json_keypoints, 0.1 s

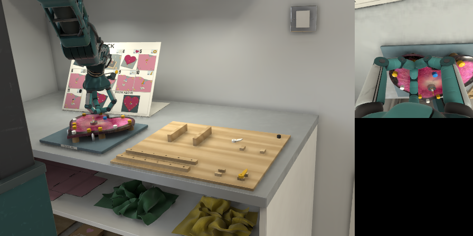R 513 365 905, 0 0 -100, -46 -89 0, 2, tips 0 -7 134, 9 5 134, -9 5 135. Base. Camera -411 -641 1314, 77 55 -32, 56 -82 -7
{"arm": {"points": [513.5, 365.2, 1024.7, 518.1, 374.7, 904.6, 508.2, 355.4, 904.7], "thumb": [0.0, -6.6, 133.7], "index": [8.9, 5.2, 134.4], "middle": [-9.0, 5.2, 134.6]}, "base": [0.0, 0.0, 0.000]}

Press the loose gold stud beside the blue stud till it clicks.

{"arm": {"points": [512.5, 364.7, 1021.6, 516.1, 372.9, 901.5, 507.0, 355.1, 901.7], "thumb": [0.0, -6.0, 134.4], "index": [4.7, 2.0, 133.0], "middle": [-3.9, 2.1, 133.1]}, "base": [0.1, 0.0, 0.000]}
